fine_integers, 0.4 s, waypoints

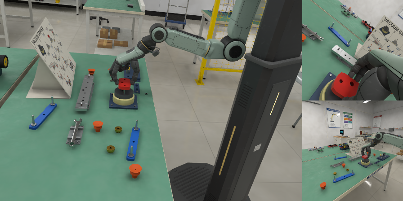R 299 430 910, 1 2 -100, 49 87 2, 49, tips 19 21 149, 31 88 150, 8 89 149, -14 52 67. Base. Camera -645 1004 1432, 69 -54 -48, -56 -82 11
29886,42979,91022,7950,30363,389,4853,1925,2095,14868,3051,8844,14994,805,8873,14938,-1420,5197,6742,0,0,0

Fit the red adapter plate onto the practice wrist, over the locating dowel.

29814,42954,90707,7997,30332,614,3423,2055,4042,14548,2989,7858,14888,741,7991,14755,-1423,5205,6744,4,0,-2
